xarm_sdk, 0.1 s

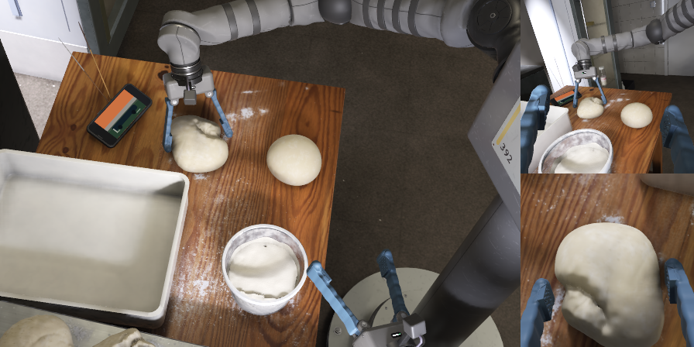R 551 -427 34, -1 41 -91, 100 1 -1, 124. L 413 42 289, 5 -100 -7, -95 -2 -32, 124. Camera 743 411 1328, -20 -47 -86, -95 30 5
right.set_servo_cartesian([550.8, -427.3, 34.1, -179.6, -24.1, 90.3])
right.set_gripper_position(850)
left.set_servo_cartesian([413.5, 42.0, 289.3, -102.4, -70.9, -165.6])
left.set_gripper_position(850)

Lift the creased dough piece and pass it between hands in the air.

right.set_servo_cartesian([550.9, -427.4, 21.0, -179.8, -23.9, 90.4])
